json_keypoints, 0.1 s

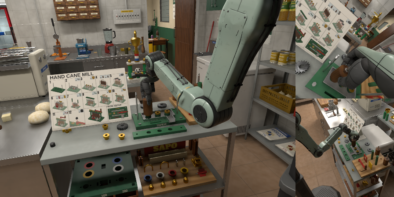R 616 -120 104, -1 -1 -100, 89 -46 0, 40, tips 20 25 148, 31 84 150, 8 85 150, -13 52 68. Camera -122 492 515, 71 -59 -39, -66 -75 -5
{"arm": {"points": [617.4, -119.1, 224.0, 589.6, -106.1, 104.1, 643.1, -134.0, 103.8], "thumb": [19.6, 25.0, 148.4], "index": [30.7, 84.1, 150.0], "middle": [8.2, 84.7, 150.1], "ring": [-13.3, 52.0, 67.7]}}

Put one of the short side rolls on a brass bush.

{"arm": {"points": [616.4, -119.0, 223.4, 595.3, -109.5, 103.5, 635.5, -130.4, 103.4], "thumb": [21.1, 41.0, 144.9], "index": [29.2, 76.1, 148.0], "middle": [8.2, 76.7, 147.6], "ring": [-13.3, 51.4, 67.6]}}
